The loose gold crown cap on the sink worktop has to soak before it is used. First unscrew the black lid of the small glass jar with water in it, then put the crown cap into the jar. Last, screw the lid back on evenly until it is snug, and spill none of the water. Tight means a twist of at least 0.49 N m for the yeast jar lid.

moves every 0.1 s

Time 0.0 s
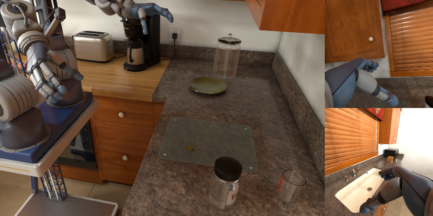C531 R453555370574565486493486401081t513490603i518589604m503590605r489590602e346512433 L498546467551557436415543470081t513510603i518411604m503411605r489410602e380512523

R499499500 L499499500
Lt500501500i500498500
Lt500507497i500492496m500495498r500498499
Lt500514493i500486492m500490494r500492496
Lt499517489i500481487m500483488r500488493
Lt500514488i500485489m500487490r500483488
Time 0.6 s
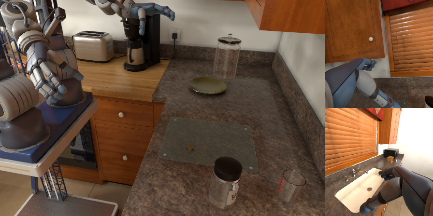C531 R453555370574565486493486401081t513490603i518589604m503590605r489590602e345512433 L498546467551557436415543470081t512523597i518399599m503401599r489403598e380512522

Lt500508492i500491492m500491493
Li500496495m500494495r500492493
Lm500496497r500496497
Lt500501499i500499499r500498498
Rt500499500i500502500
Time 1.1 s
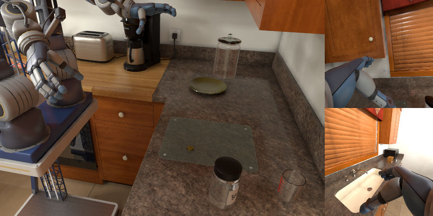C531 R453555370574565486493486401081t513490603i518589604m503590605r489590602e346512433 L498546467551557436415543470081t512531589i518390590m503390591r489389588e380512522

Rt500493497i500508496m500505498r500502499
Rt499487493i500516491m500512493r500508496
Rt500482488i500517488m500514490r500515491
Rt499486489i500516488m500513490r500516489
Rt501491492i500508492m500511491r500510492
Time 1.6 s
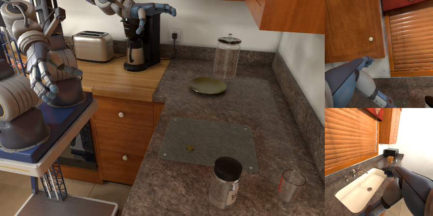C531 R453555370574565486493486401081t512475595i518606594m503604596r489603594e346512433 L498546467551557436415543470081t512531589i518390590m503390591r489389587e380512522

Rm500507495r500507494
Ri500502498r500504496
Ri500501499
hold
Le497497492
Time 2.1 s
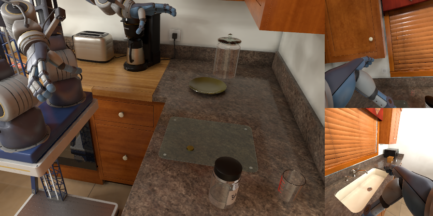C531 R453555370574565486493486401081t513469589i518610590m503610591r489611588e346512433 L498546467551557436415543470081t512531589i518390590m503390591r489389587e380512522

Le496495487
Le496494487
Le497495488
Le497495487
R499500500 Le497495486
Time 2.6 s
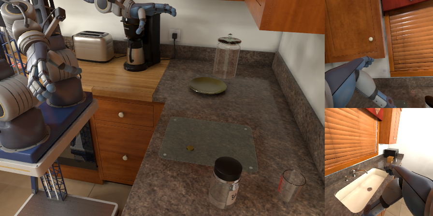C531 R453555370574565486493486401081t513469589i518610590m503610591r489611588e346512433 L498546467551557436415543470081t512531589i518390590m503390591r489389587e379509515

Le497495486
Le497495485
Le497495483
Le497495482
R507504501500499502500 L503507495499500501500
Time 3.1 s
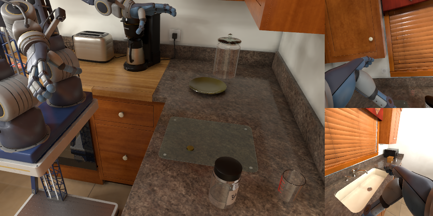C531 R453555370574565486493486401081t513469589i518610590m503610591r489611588e346511433 L498546466551557436415543470081t512531589i518390590m503390591r489389587e377506507

R520511502500497505500 L509518488497501502500e521489477
R532517503500495508500 L516530480495503503500e537486469
R540522504499495510500 L520538475494503503500e550487462
R545525504499494511500 L522541473494503504500e557491457
R546526504500494511500 L522542473493503504500
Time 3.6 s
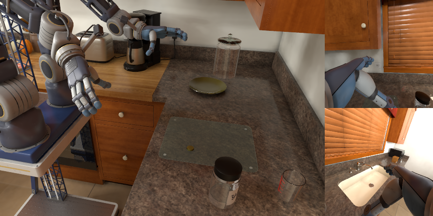C531 R473567372563577491505485401081t513469589i518610590m503610591r489611588e367502425 L509565454544553428411535471081t512531589i518390590m503390591r489389587e399500489

R545525505500493511500 L522542473493503504500
R545525505499493511500 L522542472493503504500
R546525505499494511500 L522542472493503504500
R546525505500494511500 L522542473493503504500
R545525505500493511500 L521541473494503504500
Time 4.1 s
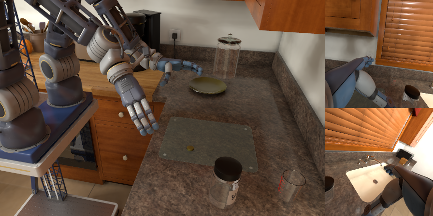C531 R496580375547588496518486403081t513469589i518610590m503610591r489611588e399501413 L520586440537547420407525472081t512531589i518390590m503390591r489389587e432507465

R545525506499493511500 L521541473494503504500e548532465
R546525506499494510500 L522542472493503504500e545536467
R546526505500494510500 L522543472493503504500e542539472
R546525505500493511500 L522542473493503504500e539540478
R546525505499493511500 L522541473493503505500e535541481
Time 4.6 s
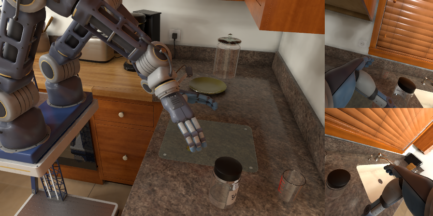C531 R523596379526597500534491407081t513469589i518610590m503610591r489611588e427511404 L534611424527538412404513476081t512531589i518390590m503390591r489389587e456527450

R546526505499494511500 L522542472494503505500
R545526505499494511500 L522542472494503504500
R544525505500494510500 L521541474493503504500
R543524505500494510500 L520539474494503504500
R537520504499495509500 L517534478495502503500e518540492
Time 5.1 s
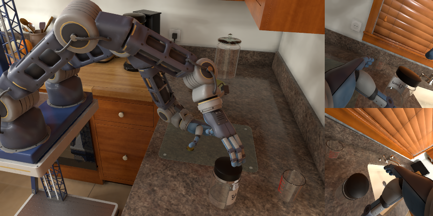C531 R547611382505600501546498411081t513469589i518610590m503610591r489611588e453532399 L546634409519529406402503481081t512531589i518390590m503390591r489389587e472550444

R529515504499496506500 L513526483496502502500e513533493
R517508503500497503500 L508515489497501502500
R506503501500499501500 L503506496499500501500
hold
hold
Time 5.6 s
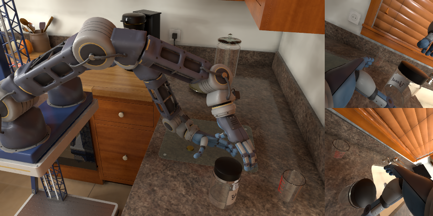C531 R554615383500600500549500413081t513469589i518610590m503610591r489611588e461542400 L549640405517526405402500482081t512531589i518390590m503390591r489389587e476560443

hold
hold
L498498500
R498498500 L498497500
R498497500
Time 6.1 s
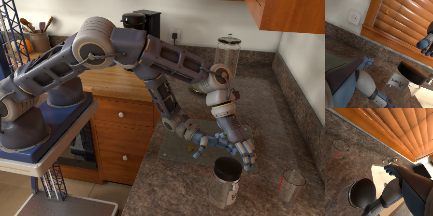C531 R554614383500600500549500413081t513469589i518610590m503610591r489611588e461542400 L549639405517526405402500482081t512531589i518390590m503390591r489389587e475559443

hold
hold
R498500501i500499501m500499501r500499501 L499500499t500500501i500502501m500501501r500501501
R498504501t500507506i500488509m500488509r500488509 L500502490t500493507i500513510m500512510r500512509
R498509500t500512509i500488509 L501505479t500488509m500512509
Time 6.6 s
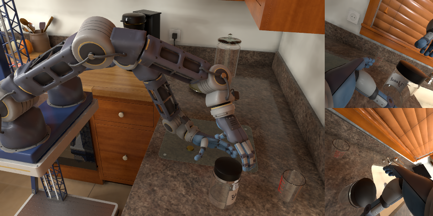C531 R553615383500600500548500413081t513472592i518604595m503605596r489605593e461542400 L550640402517526405402500482081t512528593i518396595m503395596r489395592e475560442

R498513499i500487509m500488509r500489508 L502507470i500506505m500508506r500510508
R498515500t500507505i500495504m500495504r500496503 L503509467t500494504i500502501m500501500
R498516500t500504503i500496503m500496503r500496503 L503509468t500499500i500506502m500502500e496517484
R498515500t500504502 L503507471t500506496i500507504m500505503r500505503
R498513500t500501500i500495502m500497501 L502505478t500501499i500505503m500504503r500506503
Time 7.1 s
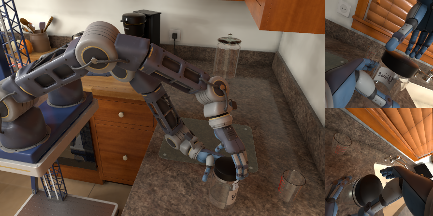C531 R553623382500600500548500413081t513483600i518595601m503596603r489596599e463545400 L552645386517526405402500482081t513521597i518405600m503402600r489402598e474568435

R498511500t500509502i500490503m500494501e503507496 L501504485t500498501i500503502m500503503r500507503
R498509500t500498500i500500499m500500499 L500501492t500497502i500505503m500504503r500506502
R498507500t500499500 Lt500497502m500505503r500505502
R499505501i500505498m500503499 Lt500497502i500505502m500506502
R499503500m500501500 Lt500496502i500505501m500506501r500506500
